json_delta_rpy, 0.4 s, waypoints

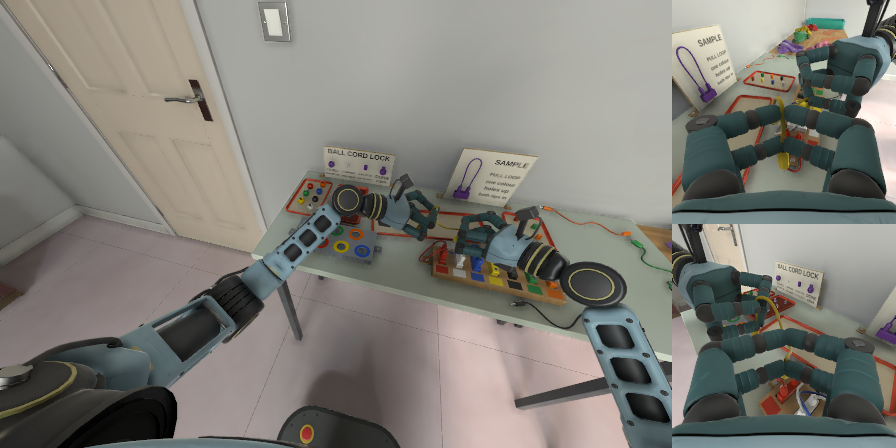R 541 -171 149, 67 70 -24, 72 -69 0, 0, tips 19 -3 109, 19 6 111, -19 5 110, -19 -5 110. L 555 -121 148, 24 -94 -25, -97 -25 0, 0, tips 19 7 110, 19 -9 110, -19 -6 109, -19 6 109. Base. Camera 131 18 512, 69 16 -71, 22 -97 0

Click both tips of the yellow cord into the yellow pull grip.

{"right": {"position": {"x": 0.2, "y": 0.9, "z": 0.1}, "thumb": {"thumb_x": 0.0, "thumb_y": 13.7, "thumb_z": -12.5}, "index": {"index_x": 0.0, "index_y": -21.5, "index_z": -22.4}, "middle": {"middle_x": 0.0, "middle_y": -19.1, "middle_z": -19.9}, "ring": {"ring_x": 0.0, "ring_y": 19.2, "ring_z": -20.2}}, "left": {"position": {"x": 0.1, "y": 0.9, "z": 0.1}, "thumb": {"thumb_x": 0.0, "thumb_y": -8.3, "thumb_z": -6.3}, "index": {"index_x": 0.0, "index_y": 12.2, "index_z": -8.3}, "middle": {"middle_x": 0.0, "middle_y": 9.6, "middle_z": -7.0}, "ring": {"ring_x": 0.0, "ring_y": -9.4, "ring_z": -6.7}}, "base": {"forward": 1.1, "left": -46.0, "turn_left": 0.0}}
